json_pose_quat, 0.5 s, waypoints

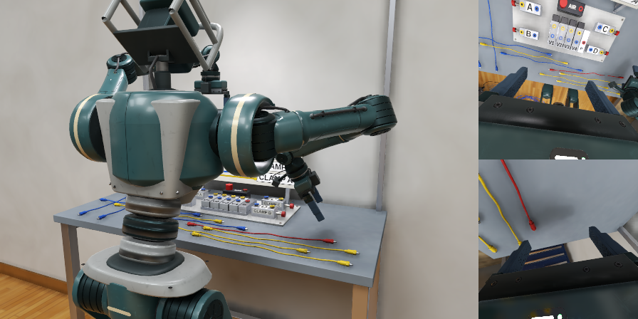R 429 -283 95, 28 -44 -85, 95 26 17, 110. L 475 126 374, 0 0 -100, 0 -100 0, 110. Base. Camera -675 -526 462, 89 42 -19, 42 -91 -1
{"right": {"position": [0.429, -0.283, 0.095], "rotation": [0.254, 0.602, 0.752, -0.088], "gripper": 0.110}, "left": {"position": [0.475, 0.126, 0.374], "rotation": [0.000, -1.000, 0.000, 0.000], "gripper": 0.110}, "base": [0.000, 0.000, 0.000]}

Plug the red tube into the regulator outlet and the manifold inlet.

{"right": {"position": [0.389, -0.327, 0.110], "rotation": [0.273, 0.619, 0.696, -0.240]}}
